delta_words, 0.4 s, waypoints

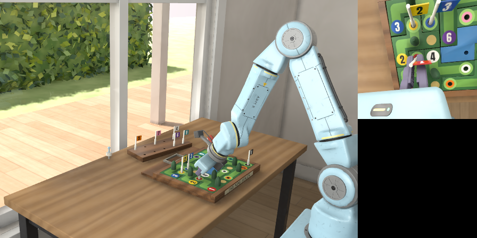R 101 571 1193, -45 82 35, 54 -6 84, 6. Base. Camera 1407, 2 31 95, 100 -5 0

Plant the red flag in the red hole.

R down 3 close 2 B500500500
